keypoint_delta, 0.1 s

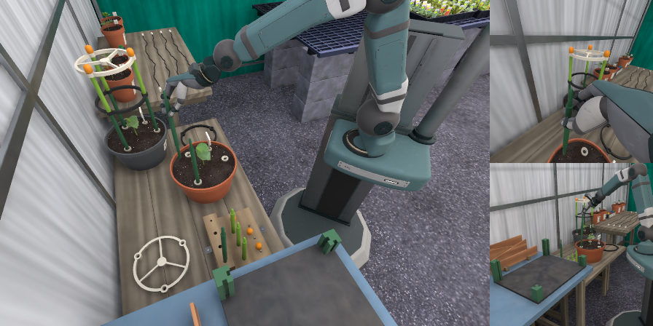R -218 426 587, -42 79 -44, -74 -1 67, 6, tips 15 36 124, 24 56 125, 6 59 125. Base. Camera 813, 1 74 67, 100 -1 0

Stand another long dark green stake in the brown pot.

R503508549486502513497502507t500512496i498494498m500494497 B500500500
